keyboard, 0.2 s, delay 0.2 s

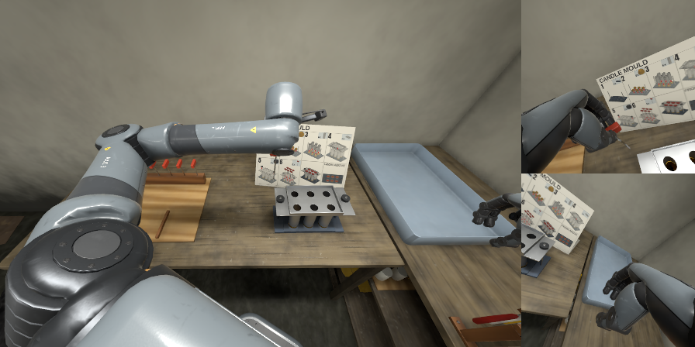R 499 351 180, 1 100 -2, 33 1 94, 34, tips 17 22 123, 26 72 125, 6 72 124, -13 40 66. L 55 339 452, 10 100 3, 25 0 -97, 8, tips 17 -36 123, 25 -61 125, 6 -60 124, -14 -43 56. Base. Head 27 45. Camera 646, 0 70 71, 100 0 0

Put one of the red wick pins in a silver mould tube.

L> d47 f5 s9 e4 x8
